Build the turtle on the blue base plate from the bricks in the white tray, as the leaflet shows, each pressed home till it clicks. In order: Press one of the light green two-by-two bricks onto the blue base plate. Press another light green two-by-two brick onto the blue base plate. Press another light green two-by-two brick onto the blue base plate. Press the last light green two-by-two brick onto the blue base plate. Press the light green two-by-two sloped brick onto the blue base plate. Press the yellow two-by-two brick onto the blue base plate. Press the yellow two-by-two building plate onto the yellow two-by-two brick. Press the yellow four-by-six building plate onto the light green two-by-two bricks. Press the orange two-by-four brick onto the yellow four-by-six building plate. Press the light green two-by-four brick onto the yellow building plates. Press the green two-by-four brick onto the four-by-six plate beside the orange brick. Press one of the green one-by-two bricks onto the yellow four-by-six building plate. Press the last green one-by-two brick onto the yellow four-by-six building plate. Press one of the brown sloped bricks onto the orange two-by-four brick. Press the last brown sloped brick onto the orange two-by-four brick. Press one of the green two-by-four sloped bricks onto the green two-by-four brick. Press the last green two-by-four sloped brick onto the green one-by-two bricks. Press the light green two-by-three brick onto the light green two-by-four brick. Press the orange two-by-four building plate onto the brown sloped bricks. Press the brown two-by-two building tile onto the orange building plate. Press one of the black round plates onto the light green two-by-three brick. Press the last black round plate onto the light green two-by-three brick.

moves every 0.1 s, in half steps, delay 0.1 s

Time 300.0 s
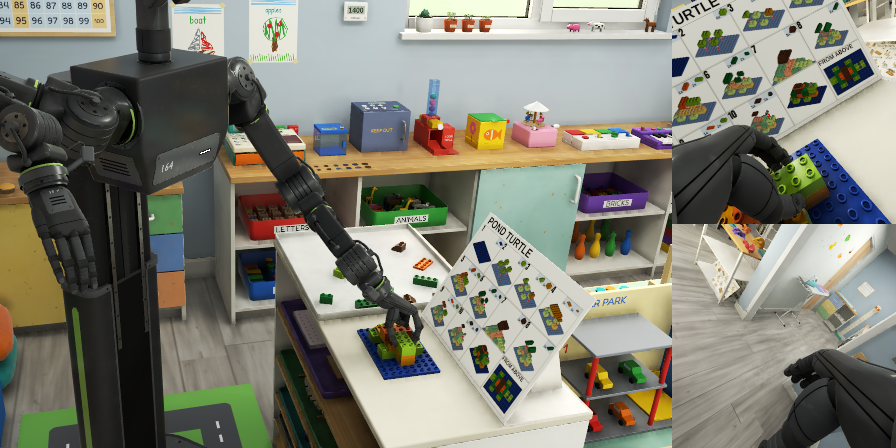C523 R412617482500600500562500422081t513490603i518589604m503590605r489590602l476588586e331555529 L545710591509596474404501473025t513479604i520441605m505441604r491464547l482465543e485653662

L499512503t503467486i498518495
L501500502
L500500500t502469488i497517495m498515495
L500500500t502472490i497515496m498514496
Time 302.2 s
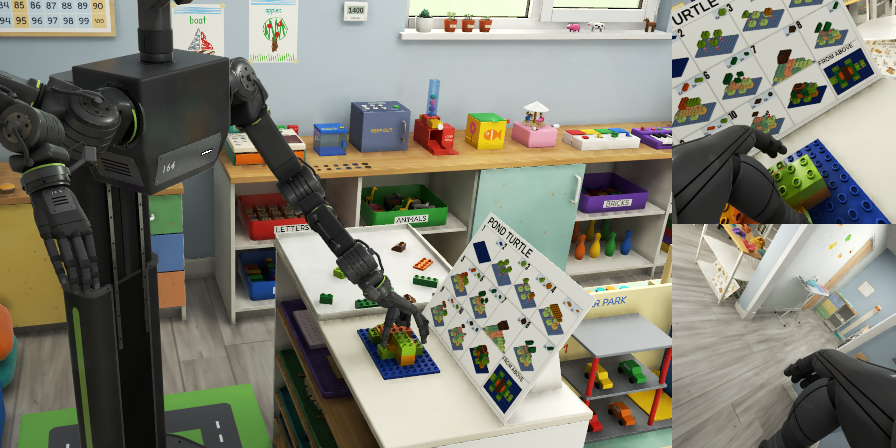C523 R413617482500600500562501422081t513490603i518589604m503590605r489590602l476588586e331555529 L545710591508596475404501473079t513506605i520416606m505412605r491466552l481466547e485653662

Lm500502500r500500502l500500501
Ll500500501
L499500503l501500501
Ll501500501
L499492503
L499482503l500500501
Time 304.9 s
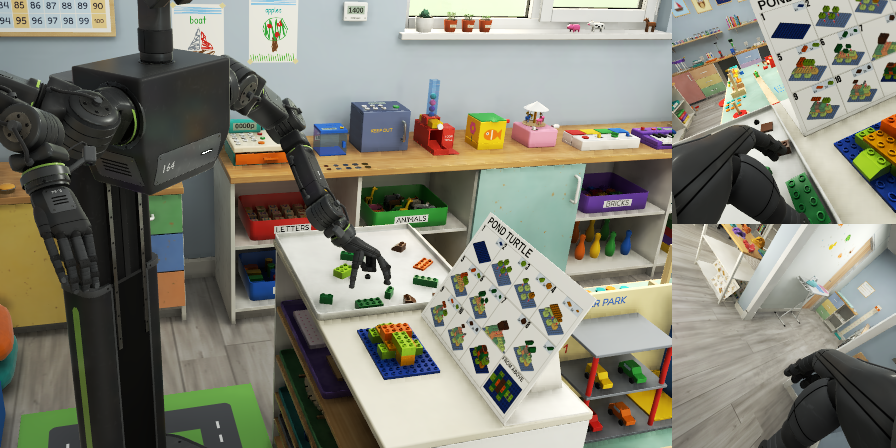C523 R413617482500600500562500422081t513490603i518589604m503590605r489590602l476588586e331555529 L529704645512591461404500470078t513506605i520416606m505416605r491466555l482467550e471626712

hold
L502502499
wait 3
L500524494
L501544487
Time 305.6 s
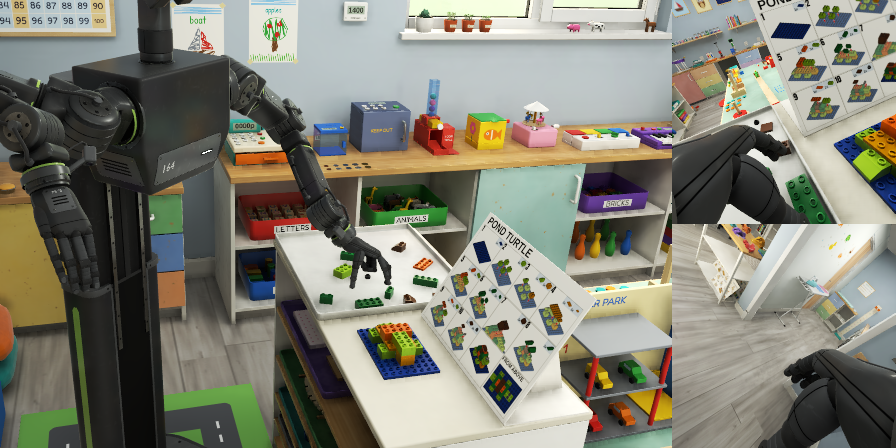C523 R413617482500600500562500422081t513490603i518589604m503590605r489590602l476588586e331555529 L529704645512592462404500470078t513506605i520416606m505416605r491466555l482467550e471626712

L499558487
L499556492497500499500
L499548498
L498538501
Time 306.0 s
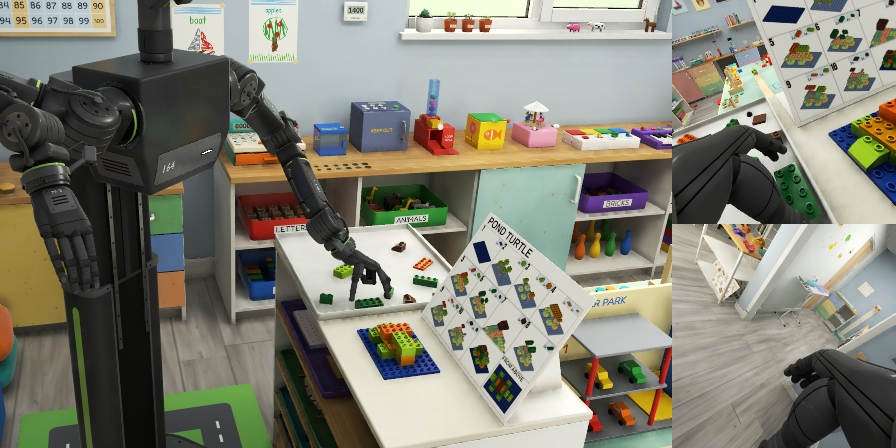C523 R413617482500600500562500422081t513490603i518589604m503590605r489590602l476588586e331555529 L529713643512591461404500470078t513506605i520416606m505416605r491466555l482467550e468633708

L498526501
hold
L500506500
hold
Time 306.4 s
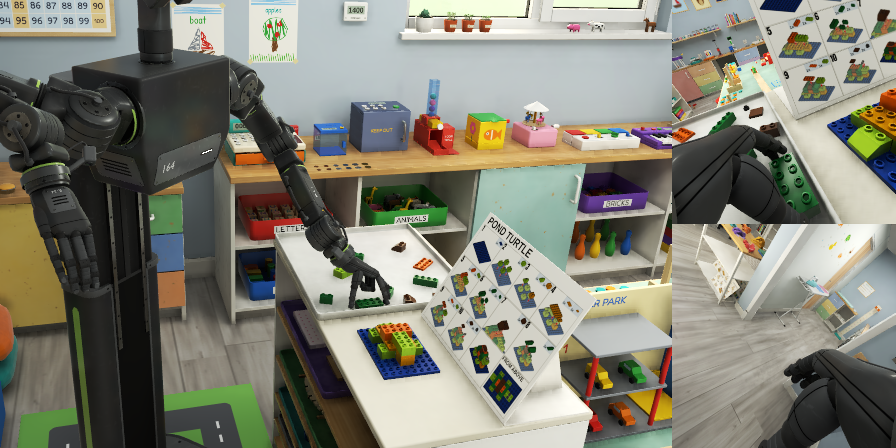C523 R413617482500600500562500422081t513490603i518589604m503590605r489590602l476588586e331555529 L529717643512591460404500470078t513506605i520416606m505416605r491466555l482467550e466637706

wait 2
Lt500497500i500501500m500503500
Lt500492500i500507500m500508500
Lt500489500i500510500m500511500
Lt500496500i500509499m500505500
Lt500497500i500502499m500504500
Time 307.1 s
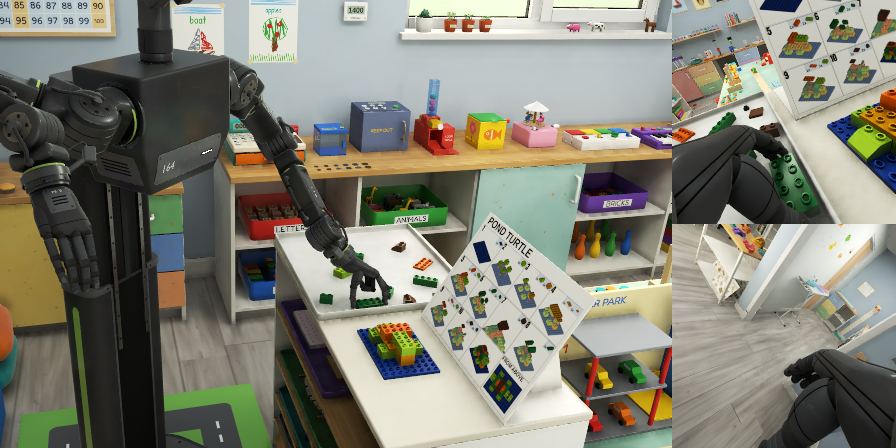C523 R413617482500600500562500422081t513490603i518589604m503590605r489590602l476588586e331555529 L529716643512591461404500470067t513500605i520421606m505421605r491466555l482467550e466637706

Lt500491500m500504500
Lt501472498i499508501m500512499r500500498l500500498
Lt503458491i499519500m500520496
L500500500t503456489i498522499m500523495r500500497l501500498
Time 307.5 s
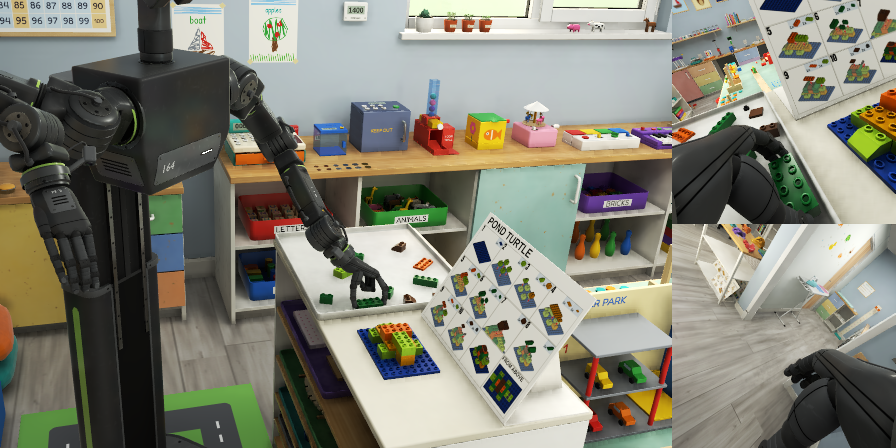C523 R413617482500600500562500422081t513490603i518589604m503590605r489590602l476588586e331555529 L529716643512591461404500470059t513496605i520424605m505424605r491466555l482467549e466637706

L500490500t503456487i498524497m500525493l501499498
L500478500t503457488r500500498
L500460500t503460490i499522498m499524495r500500498l500500498e519466520
L500450500t502465493i499517499m499519497r500500498l500500498
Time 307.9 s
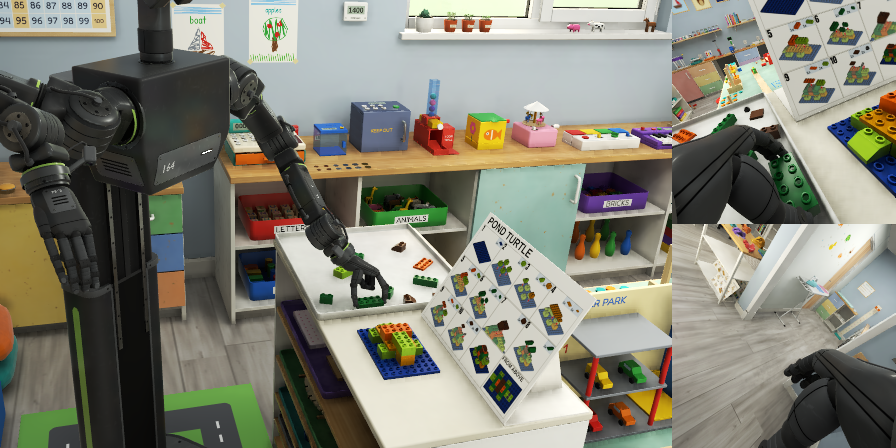C523 R413617482500600500562500422081t513490603i518589604m503590605r489590602l476588586e331555529 L529715643512591461405500470057t513495605i520425605m505425605r491466552l482466547e467636706

L500460500t501471496i499513500m500515498r500500498
Lt501476497i499511500m500513498r500499498l500499498
Lt500479498i500509500m500512499r500499498
Lt500480498m500512498r500499498l500499498
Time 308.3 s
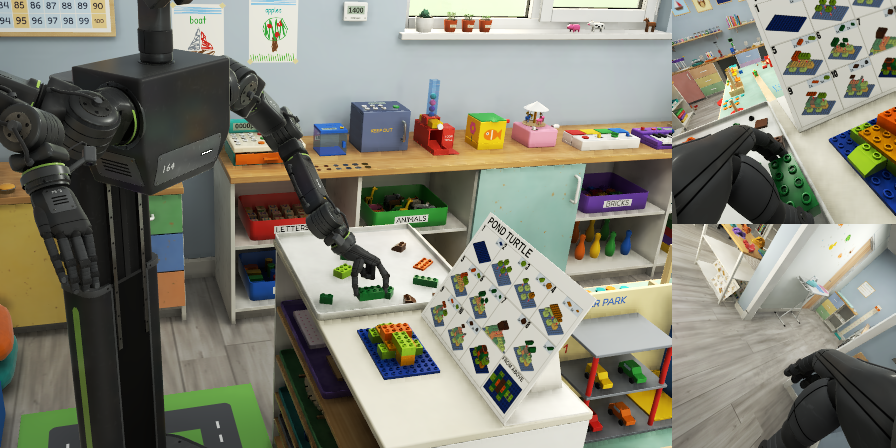C523 R413617482500600500562500422081t513490603i518589604m503590605r489590602l476588586e331555529 L529708643512591461405500470058t513495605i520425606m505425605r492466550l482466545e469631709

Lt500479498i500510500
Lt501473496i499513499m500515497r500499499
L501492497t502467494i499516499m500518497
L503476490
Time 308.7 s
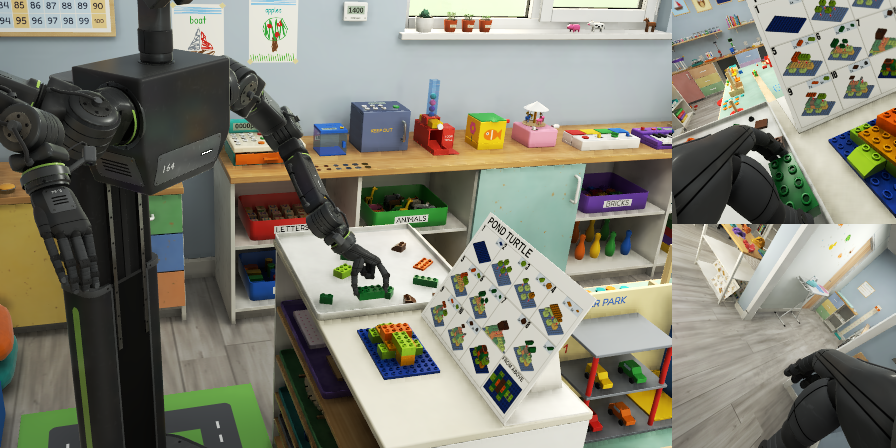C523 R413617482500600500562500422081t513490603i518589604m503590605r489590602l476588586e331555529 L529708643512591461404500470058t513496605i520425605m505425605r492465548l482465543e469630709

L510462470500502500500t501469495i499514500m500516497
L519458445500504500500t501472496i499512500m500514498
L529464417500506500500t501476497i499510500m500512498
L537474394500506500500t501479498i499509500m500511498
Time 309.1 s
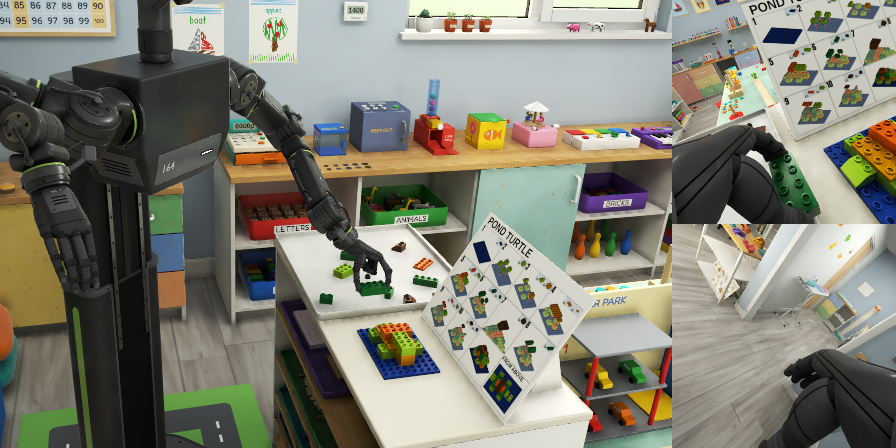C523 R413617482500600500562500422081t513490603i518589604m503590605r489590602l476588586e331555529 L531702639512591461404500471058t513496605i520425605m505425605r492464547l482465543e472630709

L539486383500506500500t501480498
L538496385t501481499i500508500m500511499e533560417
L531508406
L522524431t501482499m500510499
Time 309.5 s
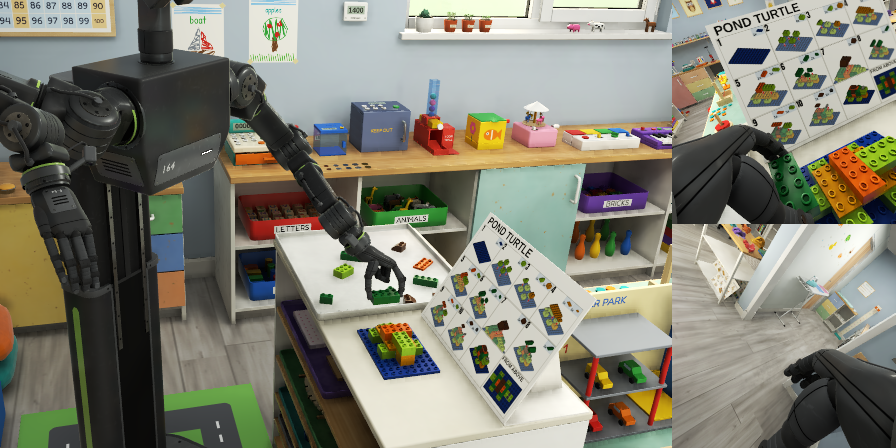C523 R413617482500600500562500422081t513490603i518589604m503590605r489590602l476588586e331555529 L537699621511591461403500474058t513496604i520425605m505425605r492464547l482465543e477640697

L511528459t501477498i499510500m499512498
L505520481t502472497i499512500m499515498
Lt502471496i499513500
L500504500
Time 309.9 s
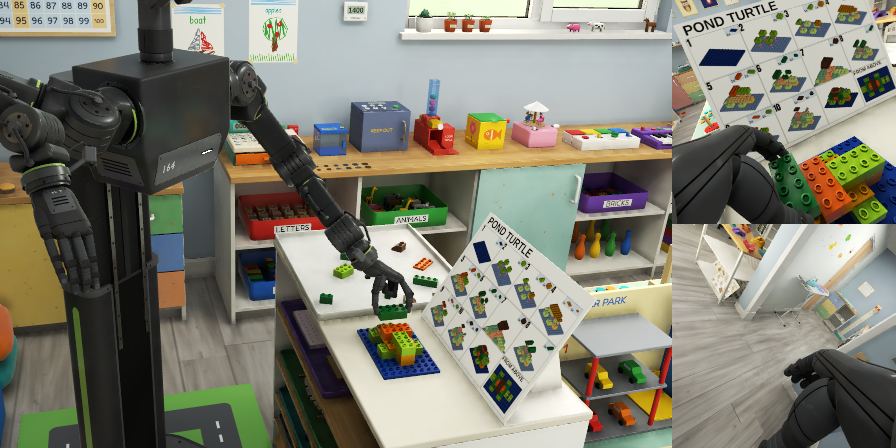C523 R413617482500600500562501422081t513490603i518589604m503590605r489590602l476588586e331555529 L540703611511591460403500474058t513496605i520425605m505425605r492464547l482465543e479646688

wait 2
Lt501473497i499512500
Lt501475497m500514498
L499502503t501476498i499511500m500513498
hold
Lt501477498
L499500503t501473497i500512500m500514498
Lt501468495i499515500m500517497
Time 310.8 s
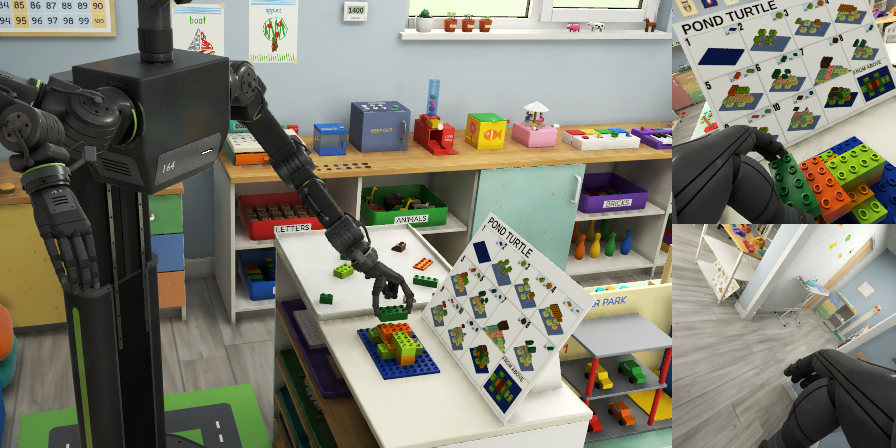C523 R413617482500600500562501422081t513490603i518589604m503590605r489590602l476588586e331555529 L540703611511591460403500474058t513496605i520425606m505425605r492464547l482465543e478646688

Lt501466494i499516499
Lm500518496
L498504501t502466494
L498512501
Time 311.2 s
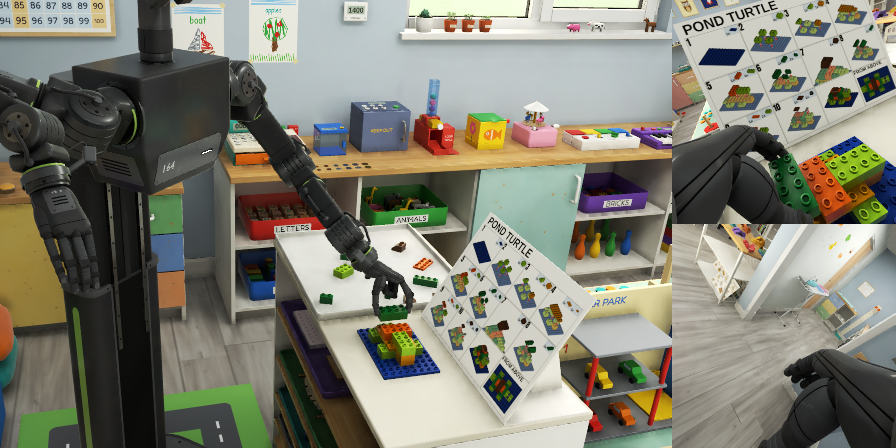C523 R413617482500600500562501422081t513490603i518589604m503590605r489590602l476588586e331555529 L540703611511591460403500474058t512496605i520426606m505426605r492464547l482465543e478646688

L498522501t502468494i499514499m500517497
L498528501497500499500
L498530501t502470495i499513499m500516497
L500524500t502474497i499511500m500513498
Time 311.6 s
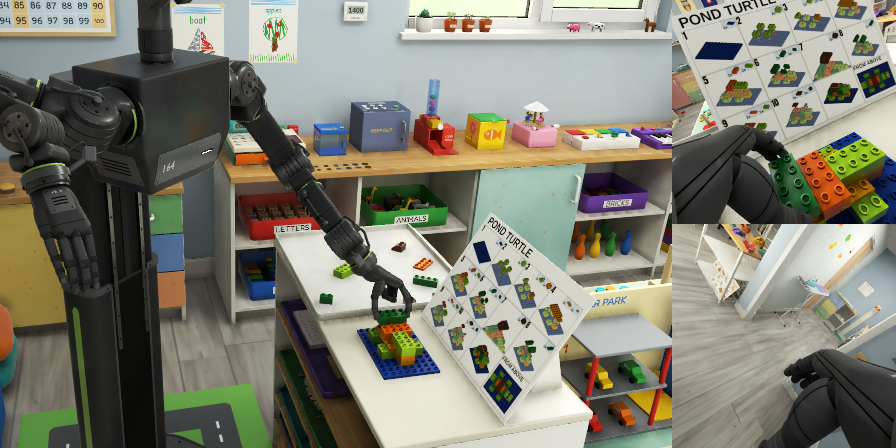C523 R413617482500600500562501422081t513490603i518589604m503590605r489590602l476588586e331555529 L540706611511591460403500474058t512496604i520426605m505426605r492464547l482465543e478647687

L499516498t502480499i500508501m500510499r500499499
L501508497t501485499i500505500m500508499
Lt501488500i500505500m500507499
L500506500t501483499i499507500m500510499
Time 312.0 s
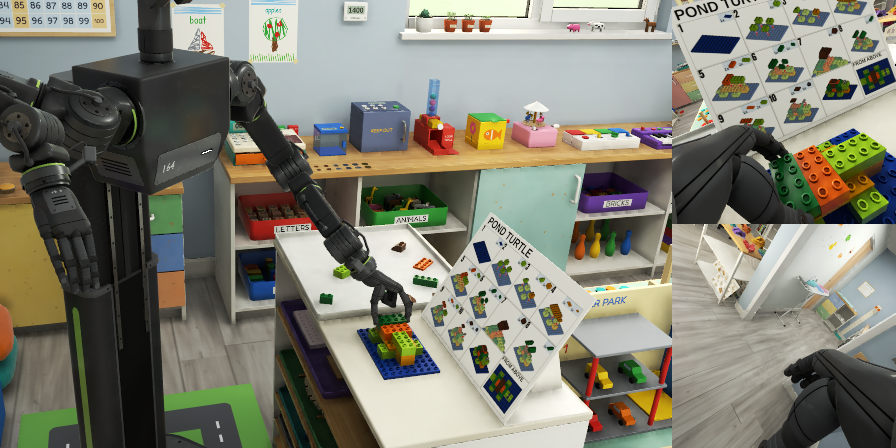C523 R413617482500600500562501422081t513490603i518589604m503590605r489590602l476588586e331555529 L540708611511591459403500474059t513496604i520425606m505425605r492464547l482465543e477648686

Lt501479498i499510500m500512498
L499508503t501473497i499512500m500514498
L499508503t501473497
Lt501474497
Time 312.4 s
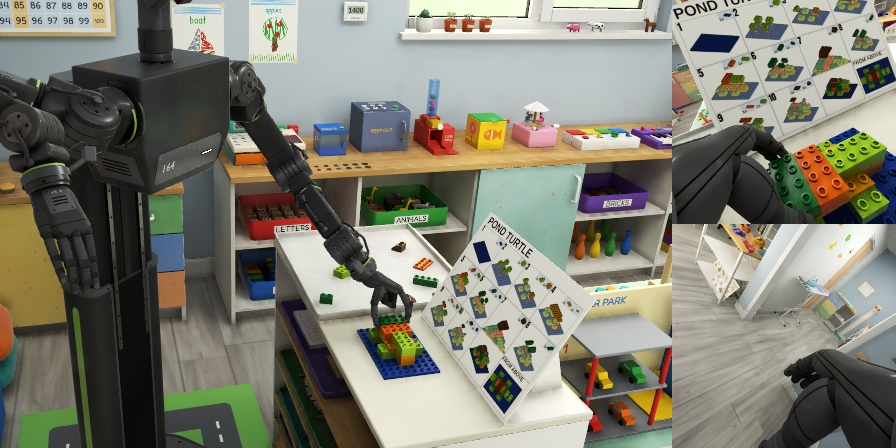C523 R413617482500600500562501422081t513490603i518589604m503590605r489590602l476588586e331555529 L540709611511591459403500474058t513496604i520425605m505425605r492463547l482465543e477649686

Lt501475498i499511500m499513498
Lt501477498i499510500
Lt500478498i499509500m499512498
Lt500479498m500511498
Li500509500
L500502500t500480499m500511499
L500498500t500481499i500508500
L500496500
L501496502t500479498i499509500
Lt501474497i499511500m500513498
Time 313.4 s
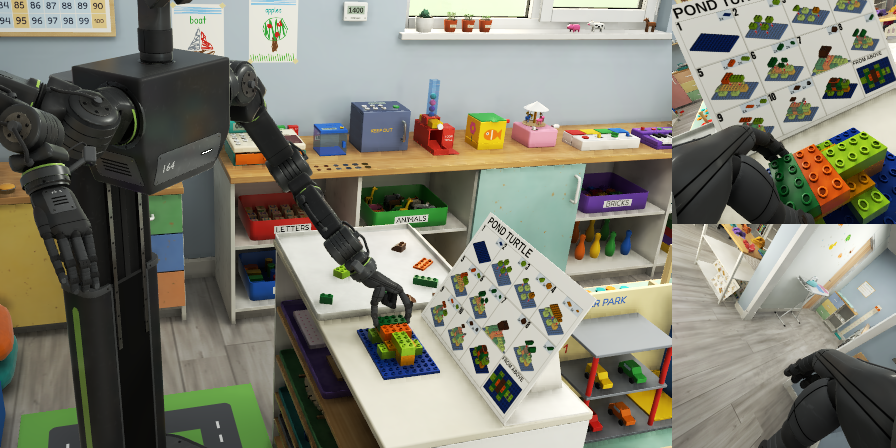C523 R413617482500600500562501422081t513490603i518589604m503590605r489590602l476588586e331555529 L540709611511591459403500474059t513496604i520425605m505425605r492463547l482465543e477649686

L499500503t501473497i499512500m500514498
L499502503
L499506503t501475497i499511500
L499508503
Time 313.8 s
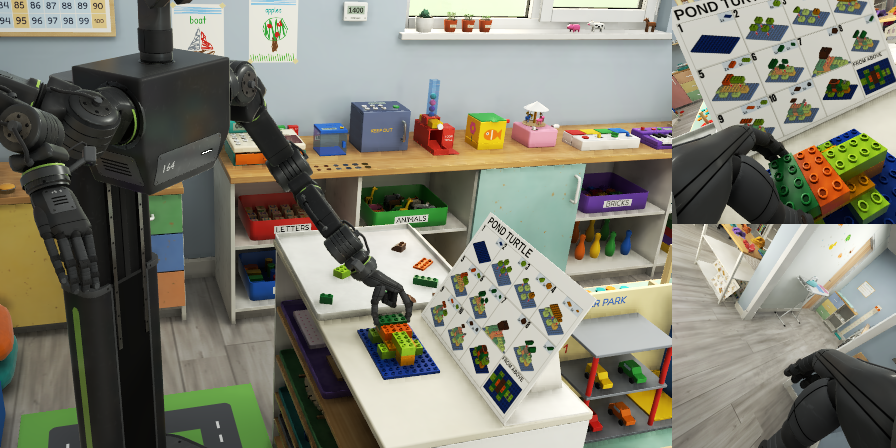C523 R413617482500600500562501422081t513490603i518589604m503590605r489590602l476588586e331555529 L540708611511591459403500474058t513496604i520425605m505425605r492463547l482465543e477648686

L498508501t501476498i500510500m499513498
L498506501t501478498m499512498
Lt501479498i500509500
Li499509500m500511498
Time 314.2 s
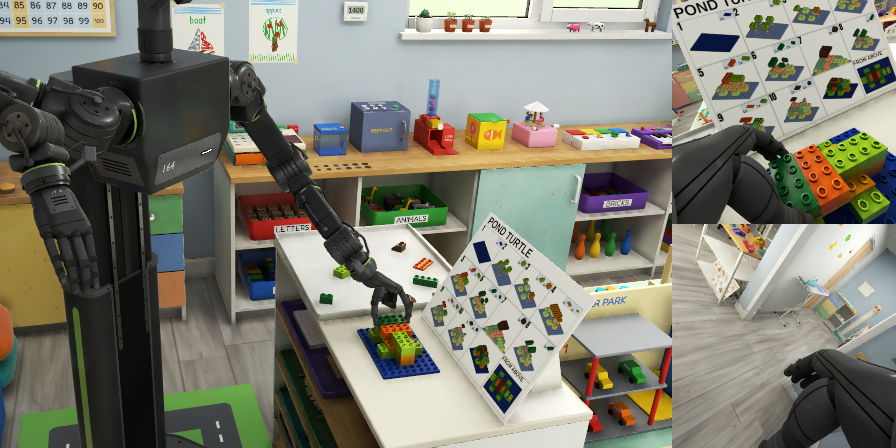C523 R413617482500600500562501422081t513490603i518589604m503590605r489590602l476588586e331555529 L540709611511591459403500474058t513496604i520425605m505425605r492463547l482465543e476649686

hold
Lt501480499
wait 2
L500500500t501479498
L500498500t501474497i499511500m499514498
L501496502t501472497i499513500m499515498
Lm500515498
hold
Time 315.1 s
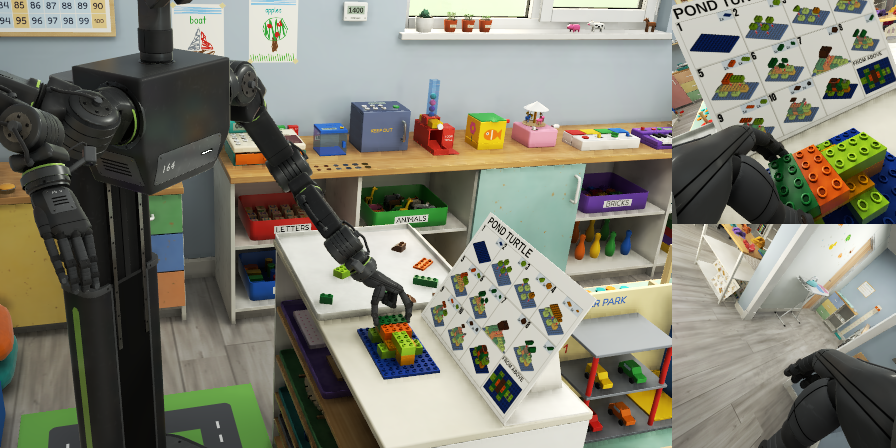C523 R413617482500600500562501422081t513490603i518589604m503590605r489590602l476588586e331555529 L540709611511591459403500474058t513496605i520425606m504426605r492463547l482465543e477649686

L499502503t502471496
L498504501t502469495i499514499m500516497
L498506501
L498508501
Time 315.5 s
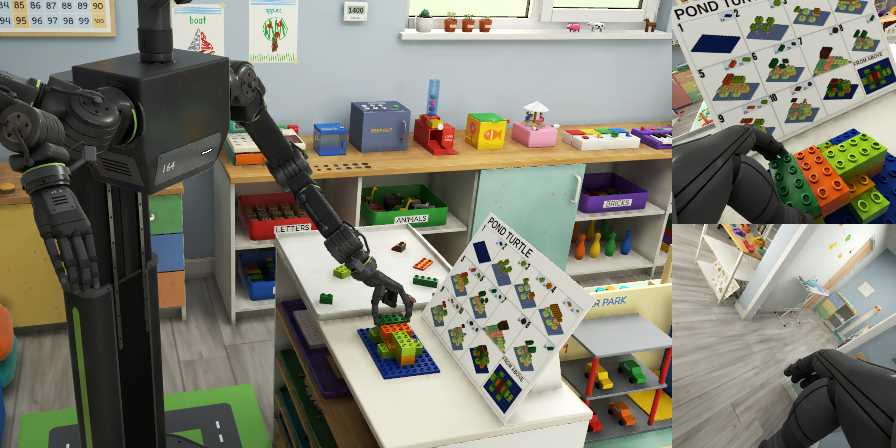C523 R413617482500600500562501422081t513490603i518589604m503590605r489590602l476588586e331555529 L540709611511591459403500474058t513496605i520425605m505425605r492463547l482465543e477648686

Lt502471496i499513500m499515498
L499506503t501475497i500511500m499513498
Lt501478498i500510500m500512498
Lt501479498i500510500
Lt500480498i499509500
Lm499511498
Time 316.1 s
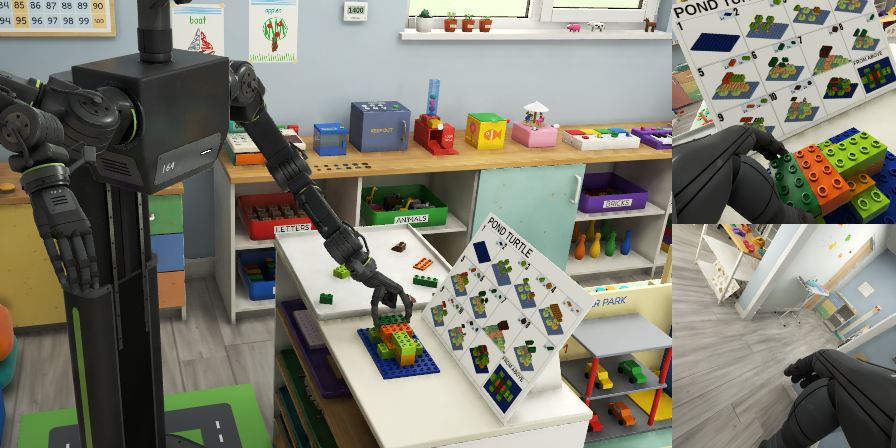C523 R413617482500600500562501422081t513490603i518589604m503590605r489590602l476588586e331555529 L540709611511591459403501475058t513496604i520425605m505425605r492463547l482465543e476649686

Lt500480499m499511499
L500502500t500481499i499508500
L500498500
L498496501t500479498i499509500
L499496503t501474497i500512500m500514498
Lt501472497
Lt501473497
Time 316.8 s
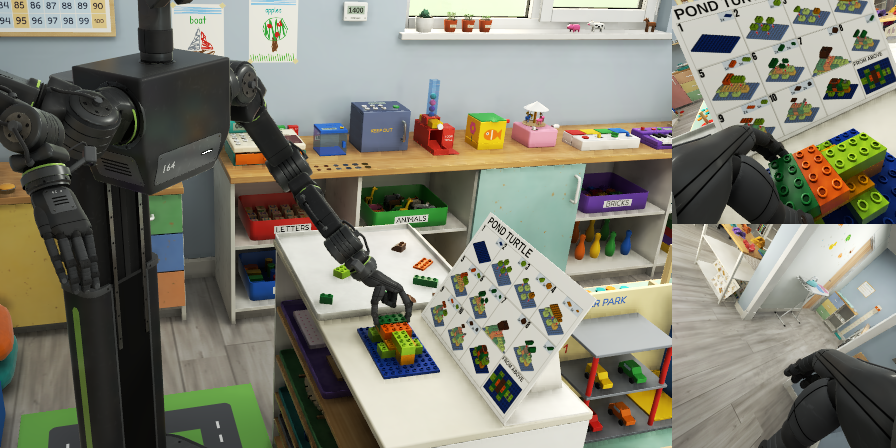C523 R413617482500600500562501422081t513490603i518589604m503590605r489590602l476588586e331555529 L540709611511591459403500474058t513496604i520425605m505425605r492463547l482465543e476648686

L499504503i499512500
L500506500
L500508500
L500508500
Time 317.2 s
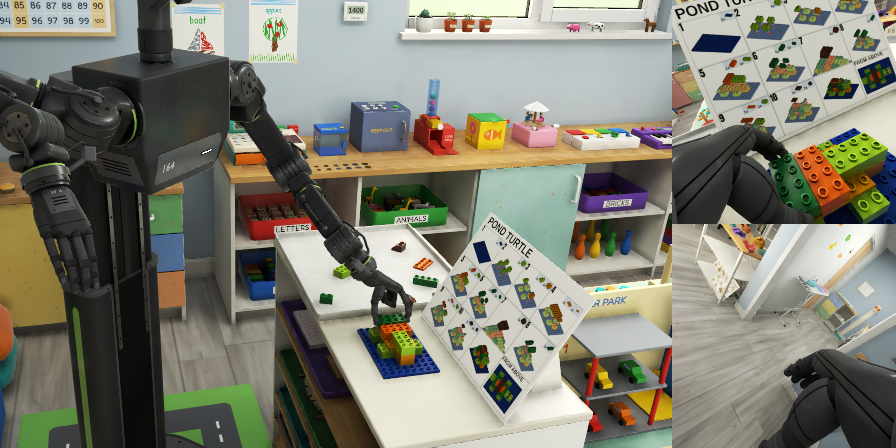C523 R413617482500600500562501422081t513490603i518589604m503590605r489590602l476588586e331555529 L540709611511591459403500474058t513496605i520425605m505425605r492463547l482465543e476648686

hold
Lt502472497m500515498
hold
Li499513500
Lt502471496
Lt502470496
Lt502469495i499514499m499516497
L500502500
L500498500e509492505
L501496502t501472496i499513500m500515498e509492507
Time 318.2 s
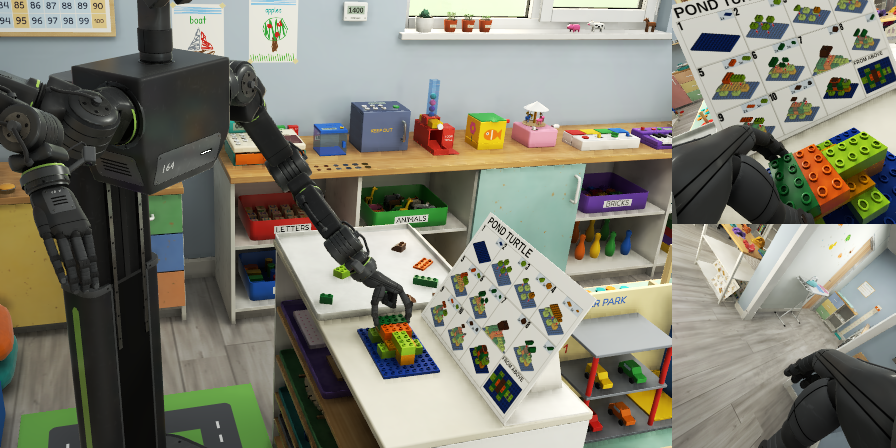C523 R413617482500600500562500422081t513490603i518589604m503590605r489590602l476588586e331555529 L540709611511591459403500474058t513496605i520425605m505425605r492463547l482465543e476649686

Lt501475497i499511500m500514498
Lt501478498i499510500m500512498
Lt501479498
L498504501t501480498i500509500
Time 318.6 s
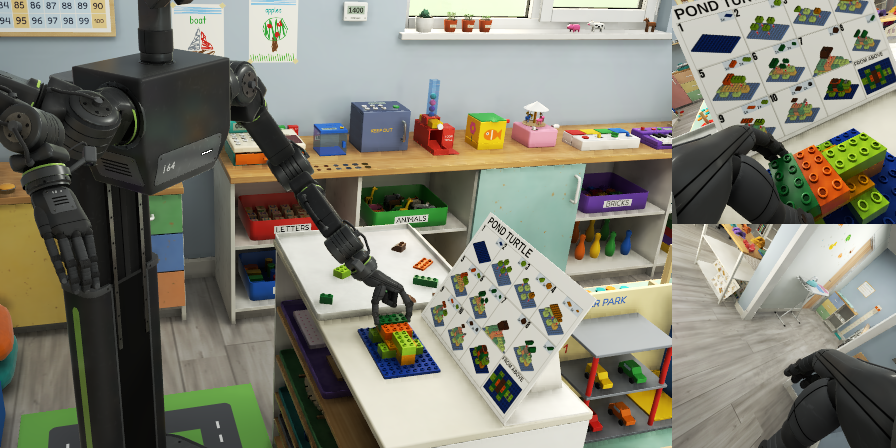C523 R413617482500600500562501422081t513490603i518589604m503590605r489590602l476588586e331555529 L540709611511591459403500474058t513496605i520425605m505425605r492463547l482465543e477648686

L498508501m500511498
hold
L499508503t501480499
Lt500481499i499508500m499510499
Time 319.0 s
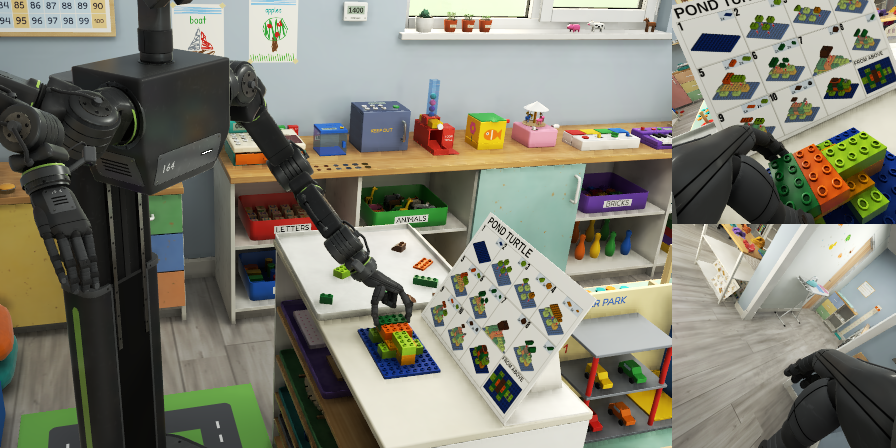C523 R413617482500600500562501422081t513490603i518589604m503590605r489590602l476588586e331555529 L540709611511591459403500474058t513496604i520425605m505425605r492463547l482465543e477648686

hold
hold
L498500501t500478498i499510500m500512498
L498498501t500476497i499511500m500513498
L500494500503500501500t500475497
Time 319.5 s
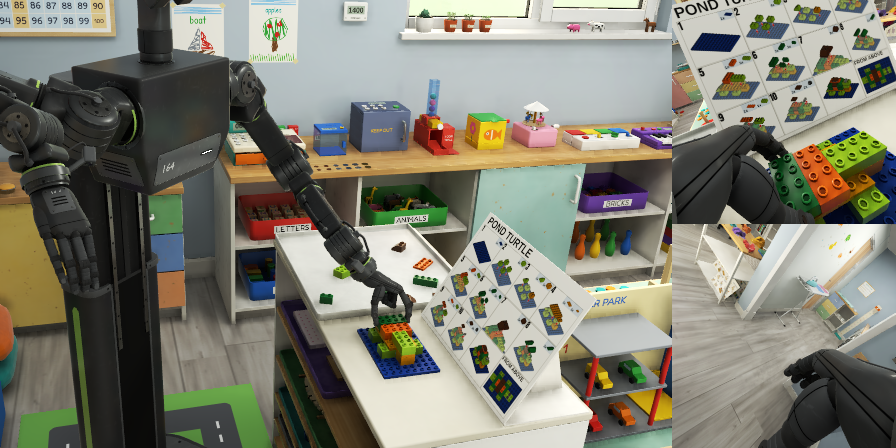C523 R413617482500600500562501422081t513490603i518589604m503590605r489590602l476588586e331555529 L540709611511591459403500474058t513496604i520425605m505425605r492463547l482465543e477648686

L501494502504500500500
L501494502504500500500t501477498i500510500
Lt501479498m500512498
Lt501481499i500509500m500511499
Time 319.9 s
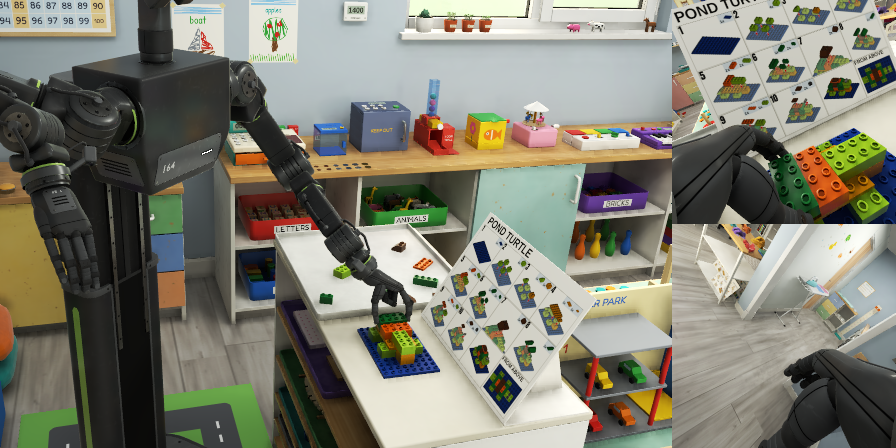C523 R413617482500600500562501422081t513490603i518589604m503590605r489590602l476588586e331555529 L540708612511592461403501474058t513496604i520425605m505425605r492463547l482465543e478648686

L498502501i499508500
Lt501482499m500510499
Lt501481499
L499504503t501477498i500510500m499512498
L500504504t501475497i500511500m499513498
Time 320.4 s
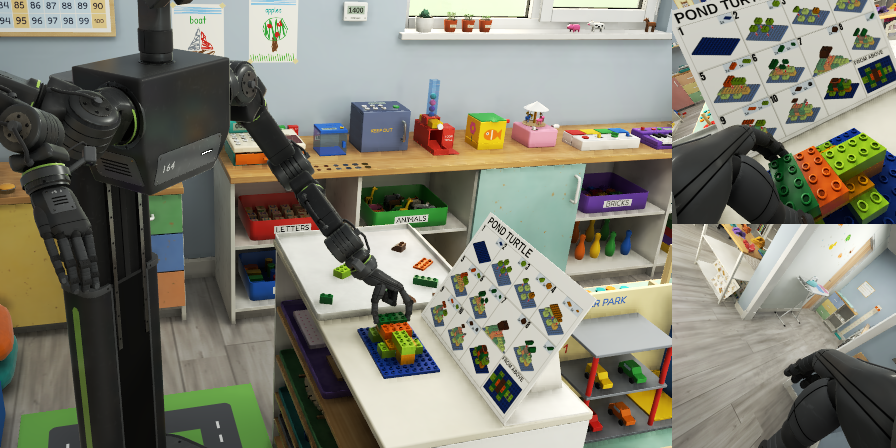C523 R413617482500600500562501422081t513490603i518589604m503590605r489590602l476588586e331555529 L540708611511592462403501474059t513496604i520425605m505425605r492463547l482465543e478648686

L500504506
Lm500513498
L499502503t501477498
L499504498t501479498i499510500m500512498
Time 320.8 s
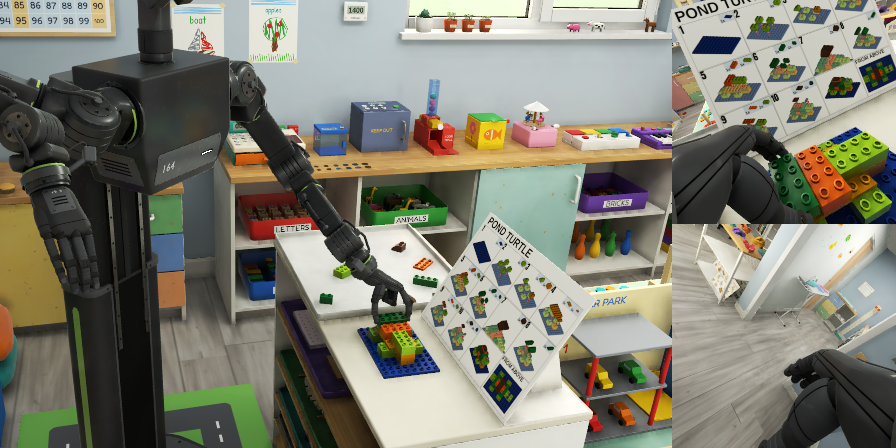C523 R413617482500600500562501422081t513490603i518589604m503590605r489590602l476588586e331555529 L540708612511592461403501474058t513496604i520425605m505425605r492463547l482465543e478648687

Lt501481499i499508500m500511499
L501506497t501482499m500510499
L500506500
L500506500
